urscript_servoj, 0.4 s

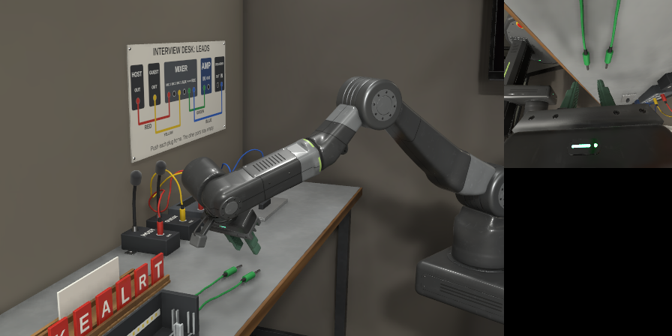R joints -74 66 42 -18 106 -28, 342 527 883, 14 -61 -78, 97 22 0, 35. Torso joints 394. Base. Camera -569 1371 1342, 71 -67 -22, -68 -73 0
servoj([-1.2971, 1.1454, 0.7410, -0.3219, 1.8562, -0.4935])
rq_move(173)
set_torso([0.394])
set_base([0.000, 0.000, 0.0000])

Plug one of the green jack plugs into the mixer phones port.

servoj([-1.3021, 1.2001, 0.7192, -0.3379, 1.8729, -0.4861])
